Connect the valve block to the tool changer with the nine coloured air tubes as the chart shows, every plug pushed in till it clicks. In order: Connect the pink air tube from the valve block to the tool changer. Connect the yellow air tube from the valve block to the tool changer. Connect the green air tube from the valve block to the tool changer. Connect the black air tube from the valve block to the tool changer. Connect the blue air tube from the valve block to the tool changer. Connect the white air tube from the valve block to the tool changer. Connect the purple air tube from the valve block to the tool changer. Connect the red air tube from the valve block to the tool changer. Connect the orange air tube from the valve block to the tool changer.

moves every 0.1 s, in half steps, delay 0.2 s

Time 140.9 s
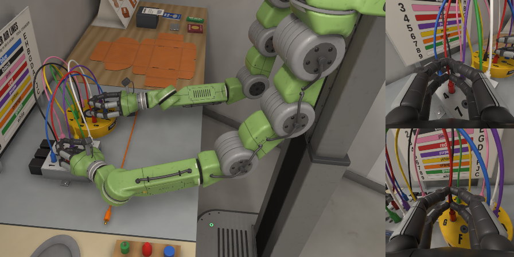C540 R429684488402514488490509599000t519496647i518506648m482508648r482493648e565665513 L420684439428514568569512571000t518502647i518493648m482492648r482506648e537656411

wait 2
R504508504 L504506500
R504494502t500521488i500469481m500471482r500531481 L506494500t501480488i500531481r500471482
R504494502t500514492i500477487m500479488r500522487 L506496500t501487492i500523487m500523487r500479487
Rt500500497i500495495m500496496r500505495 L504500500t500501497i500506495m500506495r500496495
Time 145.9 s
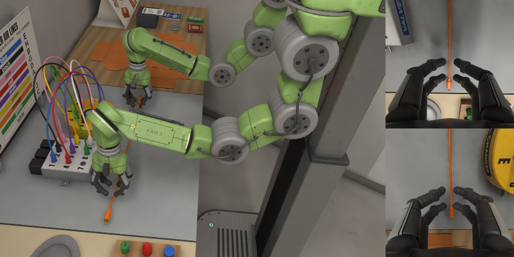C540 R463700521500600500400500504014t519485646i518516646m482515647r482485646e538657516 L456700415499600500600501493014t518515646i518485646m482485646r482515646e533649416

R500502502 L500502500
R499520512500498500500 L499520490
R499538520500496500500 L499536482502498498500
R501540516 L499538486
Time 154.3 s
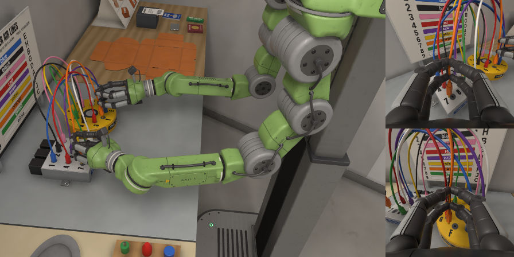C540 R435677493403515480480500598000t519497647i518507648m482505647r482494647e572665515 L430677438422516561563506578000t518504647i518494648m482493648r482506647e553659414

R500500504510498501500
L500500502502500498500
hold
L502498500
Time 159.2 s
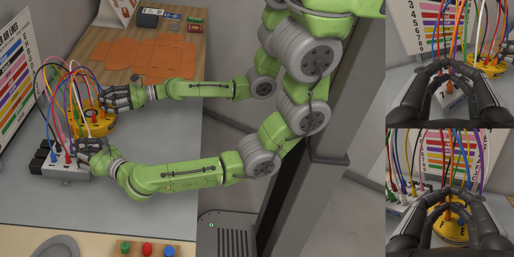C540 R436683495403515480479489597000t519495646i518507647m482506646r482493646e573665515 L431683437422515561562501578000t518506646i518494647m482492647r482508646e554660414

Rt500496501i500506501m500507501 Lt500504501i500494501m500495501
Ri500502500r500498500 Lm500499500r500501500
R506498502t500501500m500504501r500501500 L506496500t500499500i500501500
R522492505i500499500 L517492489i500501500
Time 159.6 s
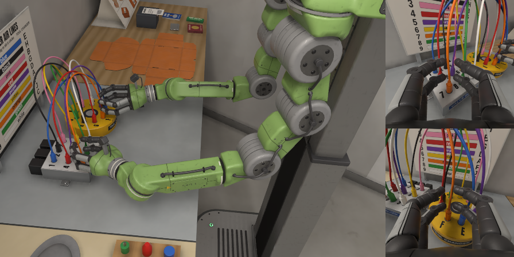C540 R436684495403516480479489597016t519484647i518516646m482514646r482484646e573665515 L431683438423516561562500578016t518516647i518484647m482484647r482516647e554660414

R541488509 L533488476
R563478512m500500501 L552480463
R581472515m500498500 L565472452
R589468516 L571468445
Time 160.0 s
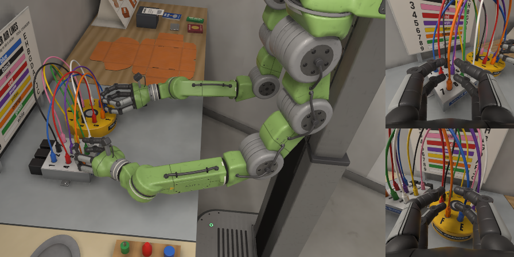C540 R442682496403516481479489597015t519484647i518515646m482517647r482485646e581664515 L435682434423516561562501578014t518515647i518485646m482485646r482516647e559659415

R585468517t500497500i500503500m500501499r500497500 L569470447t500503500i500497500m500497500r500502500
R569474512t500492500i500509500m500508500r500491500 L555476456t500508500i500491500m500492500r500508500
R549482509t500486500i500514500m500514500r500486500 L538482467t500514500i500486500m500486500r500513500
R524492504t500488500i500513500m500513500r500487500 L519490483t500512500i500487500m500487500r500513500
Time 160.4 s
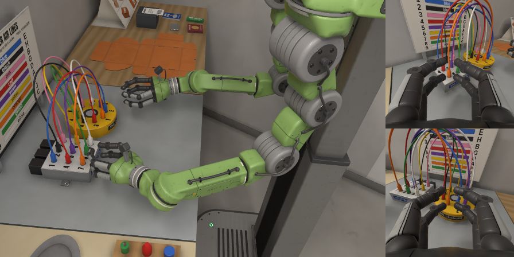C540 R460676500403516480479489597017t519483647i518516646m482516646r482484646e598660516 L450675423422516561562501579016t518517647i518484647m482484646r482516647e568658419

L506498496
hold
Lt500501500
hold
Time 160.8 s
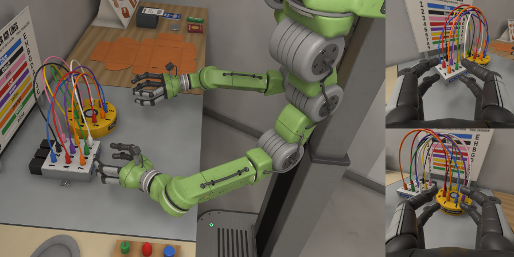C540 R464674501403516480479489597044t519470647i518530646m482530647r482470646e602658515 L453674420423516561562501578043t518530647i518471647m482470646r482530647e569658420

hold
hold
hold
hold
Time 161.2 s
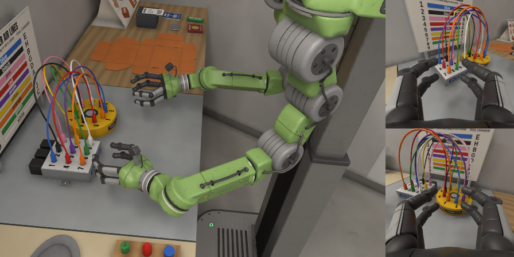C540 R464674501403515480479489597045t519470647i518531646m482531646r482470646e602658515 L453674420423516561562501578044t518530647i518470647m482469646r482530647e568658420

hold
hold
hold
hold
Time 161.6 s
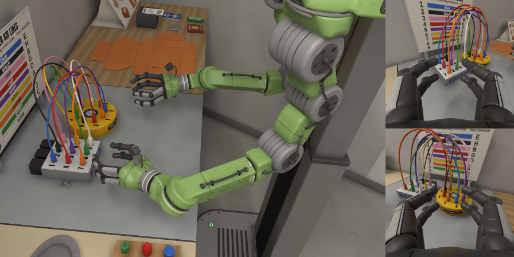C540 R464674501403515480479489597045t519470647i518531646m482531647r482470646e602658515 L453674420423516561562501578044t518530647i518470647m482469646r482530647e568658419

hold
hold
hold
hold
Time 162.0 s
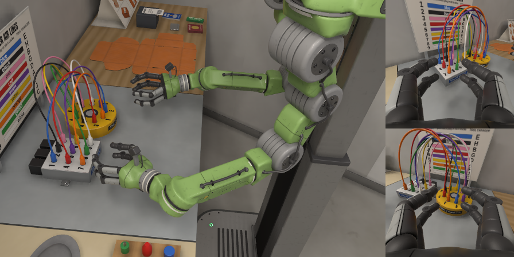C540 R464674501403515480479489597045t519470647i518531646m482531646r482470646e602658515 L453674420423516561562501578044t518530647i518470647m482469646r482530647e568658419

done
